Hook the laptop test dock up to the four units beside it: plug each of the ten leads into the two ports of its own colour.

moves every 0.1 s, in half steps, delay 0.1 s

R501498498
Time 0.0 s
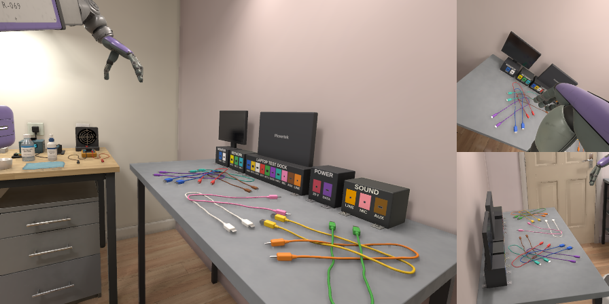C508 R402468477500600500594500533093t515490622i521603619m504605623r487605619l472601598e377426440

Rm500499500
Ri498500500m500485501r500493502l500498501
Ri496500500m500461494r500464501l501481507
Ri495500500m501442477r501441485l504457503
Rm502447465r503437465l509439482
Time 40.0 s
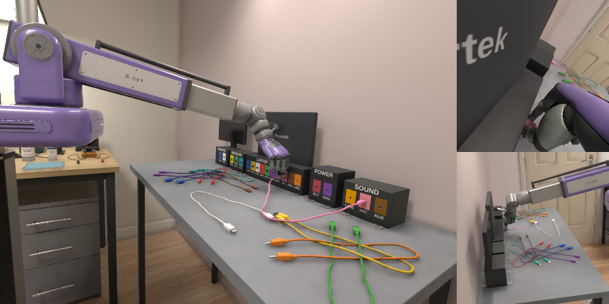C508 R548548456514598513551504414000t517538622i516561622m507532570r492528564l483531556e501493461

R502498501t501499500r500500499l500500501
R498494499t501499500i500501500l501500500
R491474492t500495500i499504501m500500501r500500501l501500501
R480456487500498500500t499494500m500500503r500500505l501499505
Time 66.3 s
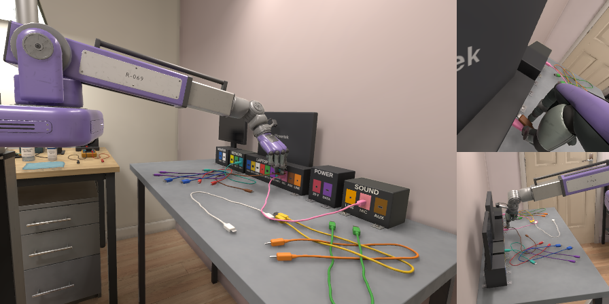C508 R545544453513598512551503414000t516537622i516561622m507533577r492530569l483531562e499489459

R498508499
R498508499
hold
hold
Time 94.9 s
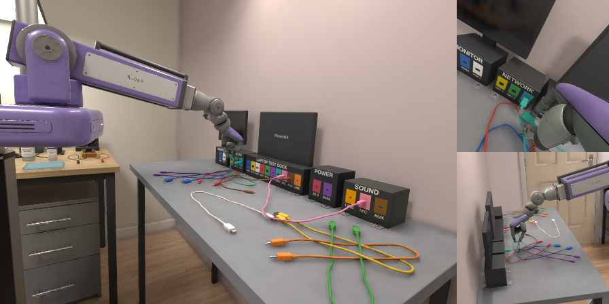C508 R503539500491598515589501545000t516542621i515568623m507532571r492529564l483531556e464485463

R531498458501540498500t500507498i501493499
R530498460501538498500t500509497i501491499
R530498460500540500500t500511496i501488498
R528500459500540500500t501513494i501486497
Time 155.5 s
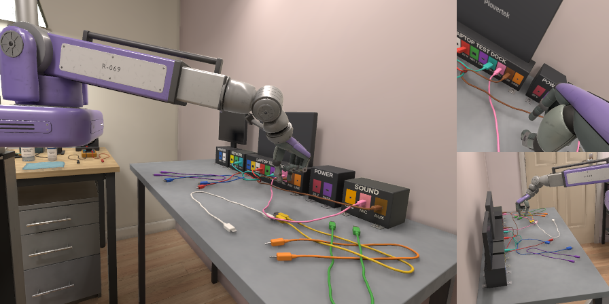C508 R539539414492599515586499551005t515531622i515565623m506536587r491531578l482532570e496486392

R448502545501442503500
R448502545501442503500
R446500544501442503500
R446500544499444502500
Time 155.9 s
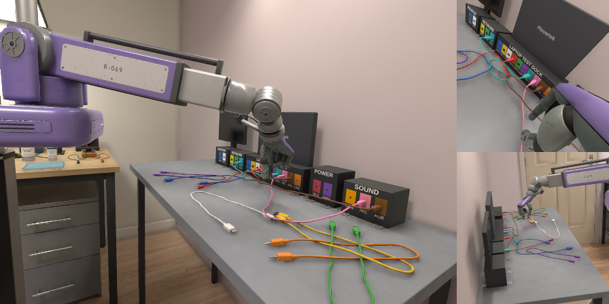C508 R528540422487599510560499580005t515531622i515565623m506536587r491531578l482532570e497487395

R445502546499442502500
R446504544498442499500
R448504545498442499500
R445504546497442498500
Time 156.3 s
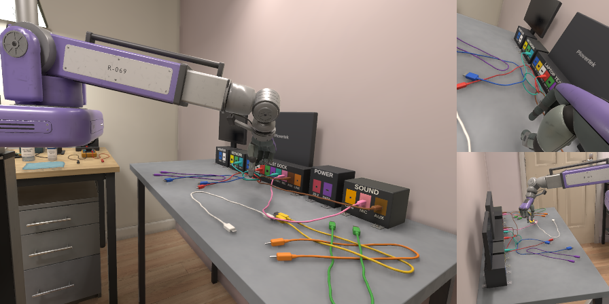C508 R518540431486599503524500597005t515531622i515565623m506536587r491531578l482532570e497487401

R445506546497444498500
R446508544496444500500
R446510544496442502500
R446512544496442502500
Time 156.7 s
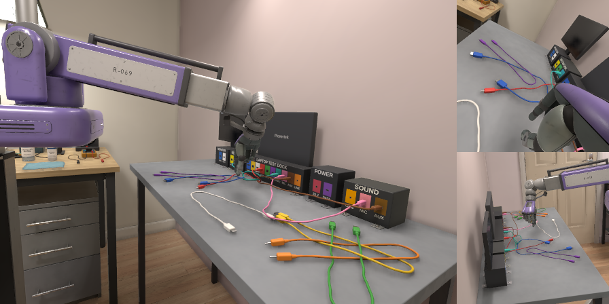C508 R507542440488599495484503599005t515531622i515565623m506536587r491531578l482532570e496487413

R445512546496444502500
R444512545495444504500
R446512544494444506500
R447512543495446508500
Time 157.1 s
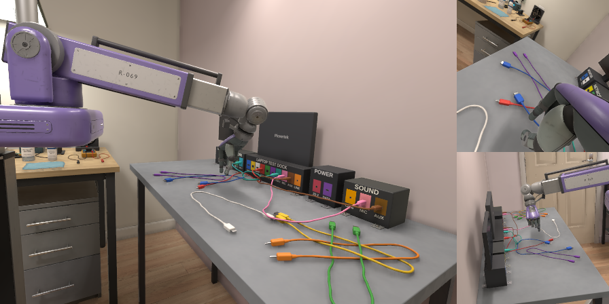C508 R496545449490599488447505585005t515531622i515565623m506536587r491531578l482532570e495489427

R452512539495450508500
R457510535496456507500
R467506527497464505500
R474504519500474504500
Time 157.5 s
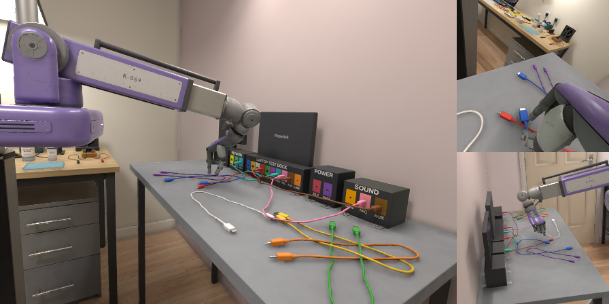C508 R487547457491598481422505562005t515531622i515565623m506536587r491531578l482532570e493491443

hold
R494500501500496500500
R500500500500500500500
hold
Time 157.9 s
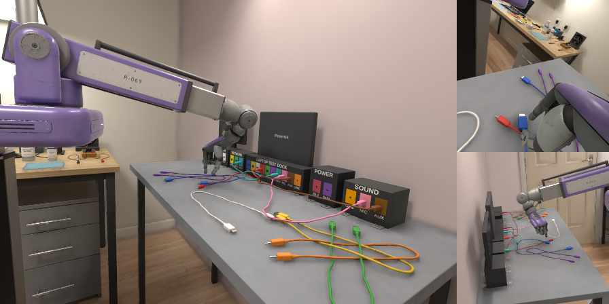C508 R484547459492598480416504555005t515531622i515565623m506536587r491531578l482532570e491492448

hold
R499498497
hold
R500498496
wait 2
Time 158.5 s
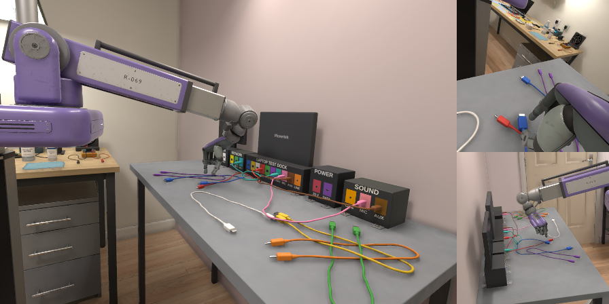C508 R485548459491598480417504555005t515531622i515565623m506536587r491531578l482532570e491493448

hold
R499484497t501496500i500503500
R499468497
R498454499i500503500
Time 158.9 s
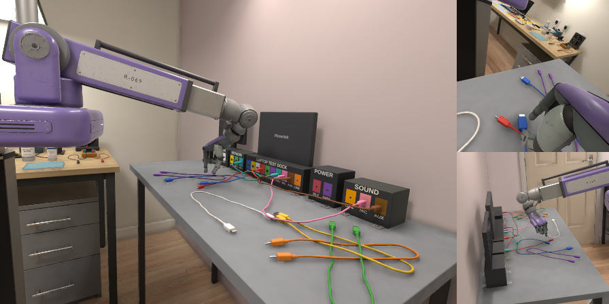C508 R485546459491598480417504555007t515529622i515566623m506536587r491531578l482532570e491492448

R498448499t500499500
R498452499
R499464497
R499482497
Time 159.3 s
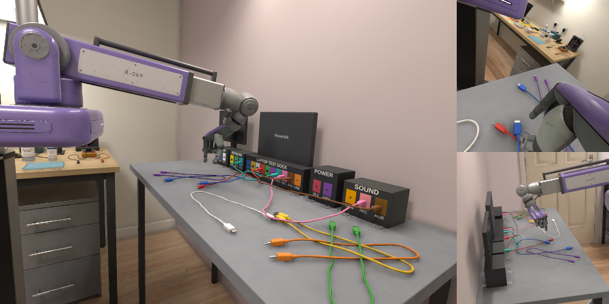C508 R485536459492598480417504555010t515527622i515568623m506536587r491531578l482532570e491484447

hold
hold
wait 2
B497503500
B489510500
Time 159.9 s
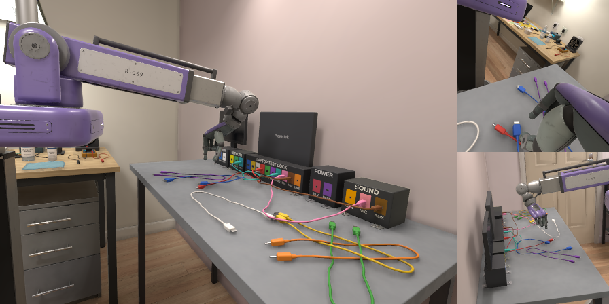C508 R485535459491598480417504555010t515527622i515568623m506536587r491531578l482532570e491482447

B479521500
B470530500
B465535500
B464535500
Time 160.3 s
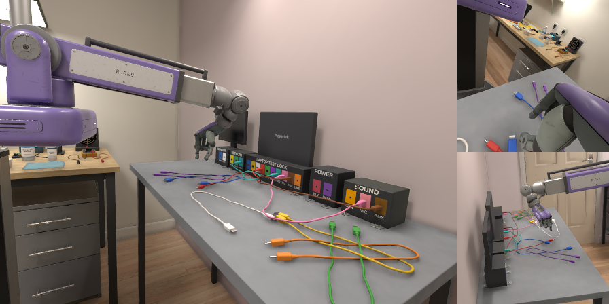C508 R474535463491598480417504555010t515527622i515568623m506536587r491531578l482532570e480482452

R500498500 B468530500
B476523500
B486514500
hold
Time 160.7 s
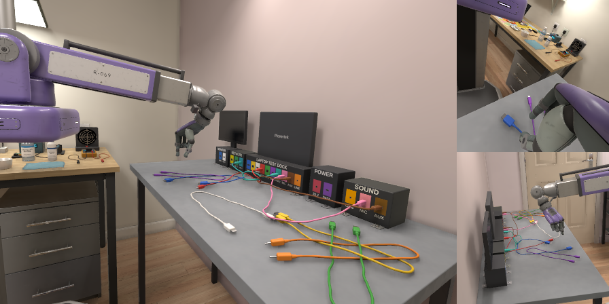C508 R456535472492598480417504555010t515527622i515568623m506536587r491531578l482532570e463482460

hold
hold
hold
hold
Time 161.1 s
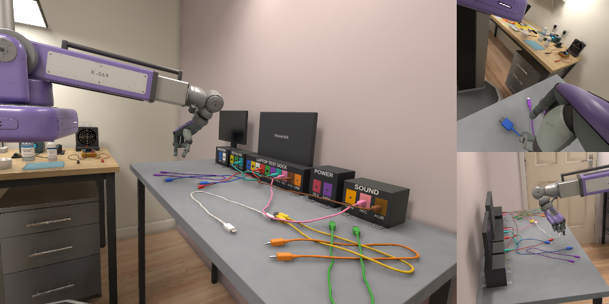C508 R455535472491598480417504555010t515527622i515568623m506536587r491531578l482532570e461482461

hold
hold
R508500495502506497500
R514502492503514492500
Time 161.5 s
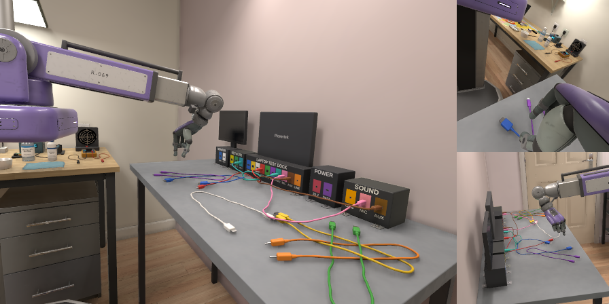C508 R455535472492598480417504555010t515527622i515568623m506536587r491531578l482532570e461482461

R525504487504524490500
R531506484505530489500
R537506483506534490500
R539508482505536492500
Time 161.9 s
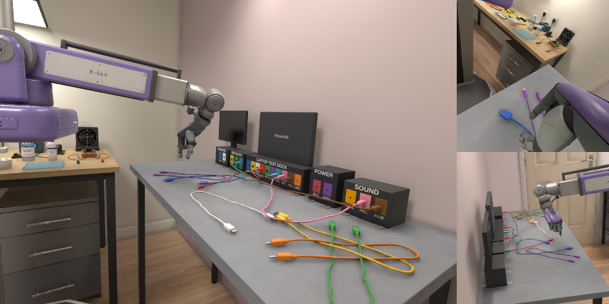C508 R461536470495598483428508569010t515527622i515568623m506536587r491531578l482532570e462482455

R542508482504536493500
R542508482503536495500
R541508483504538498500
R541508483504538498500
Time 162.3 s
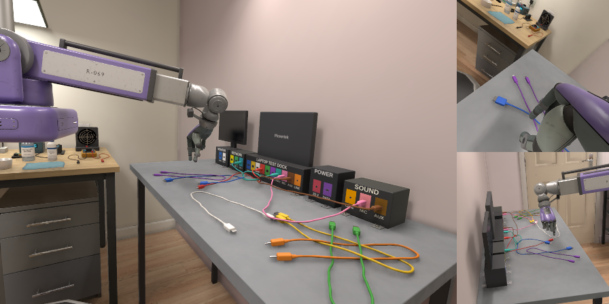C508 R469538467495599488448508585010t515527622i515568623m506536587r491531578l482532570e465483447

R542510482504538500500
R540512480503538502500
R542516482502538504500
R541516483502536504500
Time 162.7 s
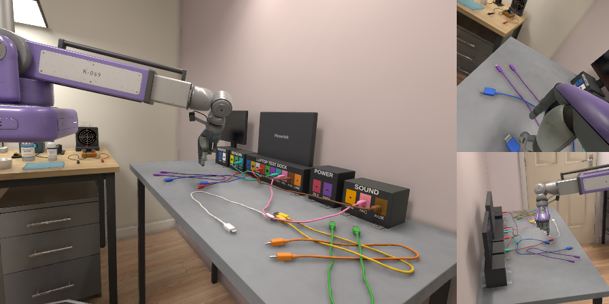C508 R478541464491599492473505596010t515527622i515568623m506536587r491531578l482532570e469485439

R541518483501536506500
R541520483502536508500
R537520486501534510500
R532520487500528512500
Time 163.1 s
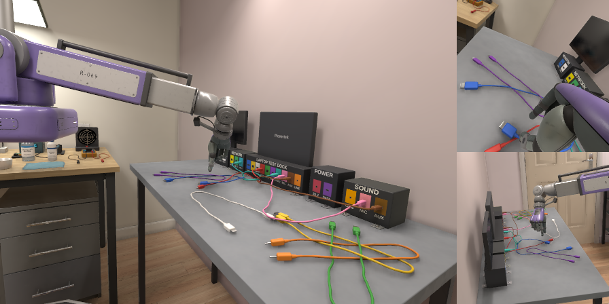C508 R486545461484599496498503600010t515527622i515568623m506536587r491531578l482532570e473489433

R524514489499522509500
R517510492500516504500
R509504494
R502502497500504500500
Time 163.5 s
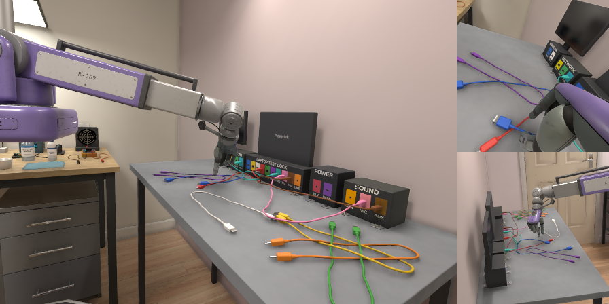C508 R491548459478597499512504599010t515527622i515568623m506536587r491531578l482532570e477493430

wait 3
R500498500
hold
R499498502
R499498502
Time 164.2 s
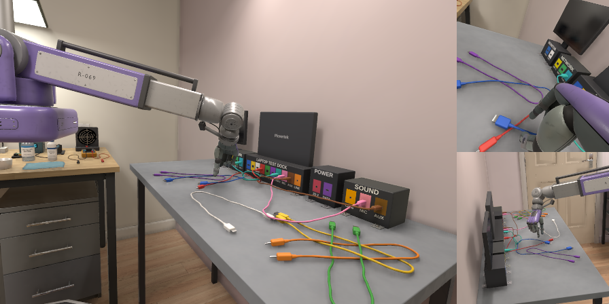C508 R491548459478598499513504599010t515527622i515568623m506536587r491531578l482532570e478493429

hold
hold
hold
R497500505490500501500
R493502512483500501500
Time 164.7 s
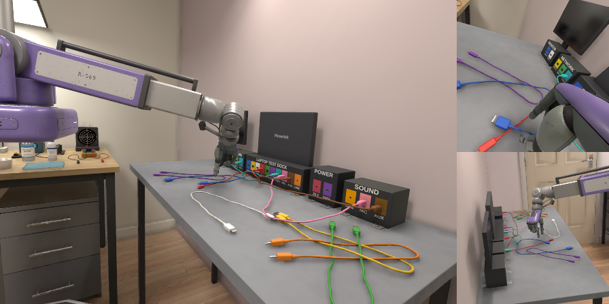C508 R491548459478598499513504599010t515527622i515568623m506536587r491531578l482532570e477493430

R491502518477500502500
R490502520472500504500
R490502520470500503500
R490504520470502503500
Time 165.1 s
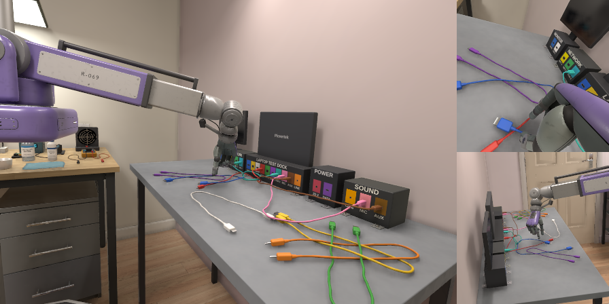C508 R489549462476596484513519597010t515527622i515568623m506536587r491531578l482532570e477491438

R491504518475502503500
R493502515480500502500
R496500507
R497498501496500500500
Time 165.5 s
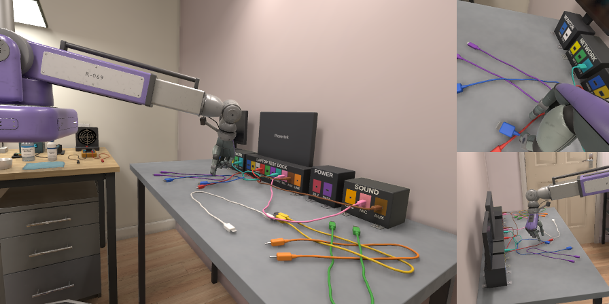C508 R488549465474591468513537592010t515527622i515568623m506536587r491531578l482532570e477490449

R498498499
hold
hold
hold
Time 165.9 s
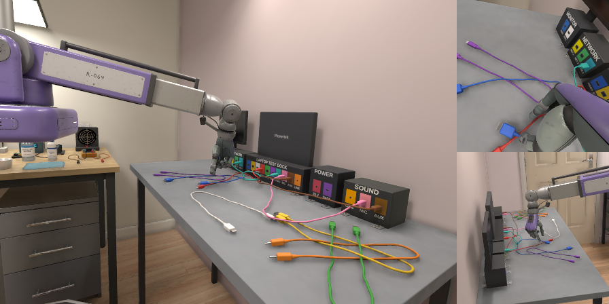C508 R488549465474590466513538591010t515527622i515568623m506536587r491531578l482532570e477489450

hold
R498500496
hold
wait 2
R491498492511500497500
